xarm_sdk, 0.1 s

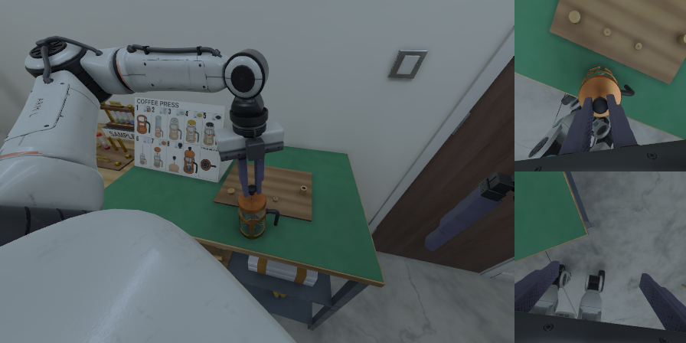R 421 -128 235, 0 0 -100, 0 -100 0, 128. L 348 271 178, 1 0 -100, 87 -50 1, 22. Base. Head 42 40. Camera 132 57 493, 57 51 -64, 67 -74 0
right.set_servo_cartesian([421.3, -127.8, 234.9, -179.9, 0.0, 0.0])
right.set_gripper_position(850)
left.set_servo_cartesian([348.2, 271.2, 178.3, 179.7, -0.1, 60.2])
left.set_gripper_position(146)
base.move(0.0, 0.0, 0.0)
head.move(42.2, 40.1)

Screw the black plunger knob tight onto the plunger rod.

right.set_servo_cartesian([422.0, -127.5, 234.7, -180.0, 0.0, 0.0])
left.set_servo_cartesian([348.3, 271.2, 172.4, 179.7, 0.1, 32.2])
left.set_gripper_position(1)
base.move(-0.1, 0.0, 0.0)
head.move(42.0, 40.1)
